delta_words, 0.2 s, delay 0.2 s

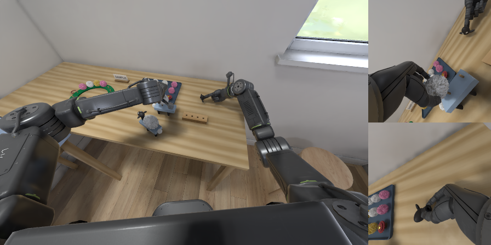R 135 468 551, -92 38 8, 34 66 67, 5, tips 14 27 105, 14 52 106, 5 37 55, -9 36 48, -18 35 44. L -110 399 463, -23 92 32, -31 24 -92, 28, tips 13 -11 104, 13 -65 105, 5 -38 53, -9 -36 47, -18 -35 43. Base. Camera 517, 0 79 61, 100 0 0

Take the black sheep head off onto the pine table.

R down 20 tipnear 2 close 5t500504499i500496498m500500500r500500500l500500500 L right 0 close 15t500489499i501511498m500500500r500500500l500500500 B500500500
